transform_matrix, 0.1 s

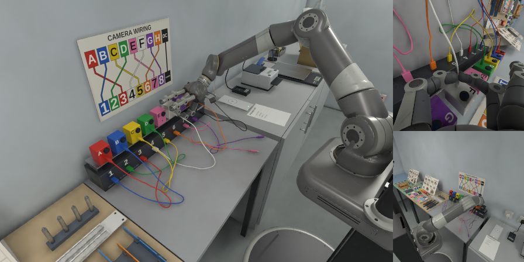R 689 207 997, 1 77 -64, -14 64 76, 0, tips 0 -13 158, 30 116 164, 0 9 161, -30 115 164. Base. Camera 2 725 1558, 59 -54 -60, -67 -75 1
matrix: -0.990 -0.138 0.010 0.689 -0.081 0.638 0.766 0.207 -0.112 0.757 -0.643 0.997; gripper: 0.000; thumb: 0.000 -0.013 0.158; index: 0.030 0.116 0.164; middle: 0.000 0.009 0.161; ring: -0.030 0.115 0.164
base: 0.000 0.000 0.000

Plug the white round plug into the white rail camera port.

matrix: -0.990 -0.139 0.013 0.698 -0.080 0.639 0.765 0.208 -0.115 0.757 -0.644 0.996; thumb: 0.000 -0.007 0.155; index: 0.030 0.114 0.165; middle: 0.000 -0.001 0.156; ring: -0.030 0.113 0.165
